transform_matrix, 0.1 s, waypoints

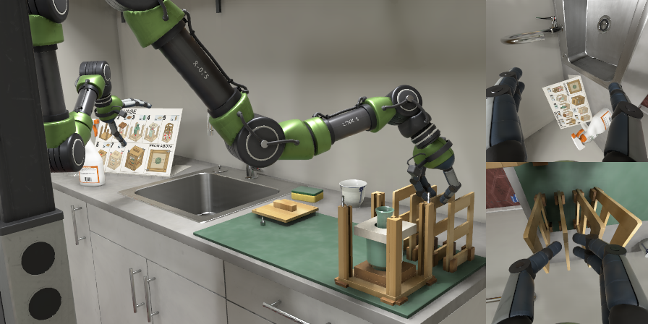R 669 -486 174, 34 9 -94, -3 100 9, 16, tips 0 -17 146, 12 17 147, -12 16 147. L 461 480 292, 82 16 -54, -57 18 -80, 126, tips 0 75 145, 12 -74 147, -12 -74 147. Base. Camera -443 -1083 559, 64 73 -23, 74 -67 -5
right matrix: -0.940 -0.027 0.340 0.669 0.004 0.996 0.090 -0.486 -0.341 0.086 -0.936 0.174; gripper: 0.016; thumb: 0.000 -0.017 0.146; index: 0.012 0.017 0.147; middle: -0.012 0.016 0.147
left matrix: 0.031 -0.567 0.823 0.461 -0.970 0.182 0.162 0.480 -0.242 -0.803 -0.545 0.292; gripper: 0.126; thumb: 0.000 0.075 0.145; index: 0.012 -0.074 0.147; middle: -0.012 -0.074 0.147
base: 0.000 0.000 0.000

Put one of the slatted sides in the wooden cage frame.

right matrix: -0.942 -0.024 0.335 0.669 0.005 0.996 0.085 -0.487 -0.336 0.082 -0.938 0.167; gripper: 0.008; thumb: 0.000 -0.011 0.146; index: 0.012 0.012 0.147; middle: -0.012 0.011 0.147
left matrix: 0.031 -0.567 0.823 0.461 -0.970 0.182 0.162 0.480 -0.241 -0.803 -0.545 0.291
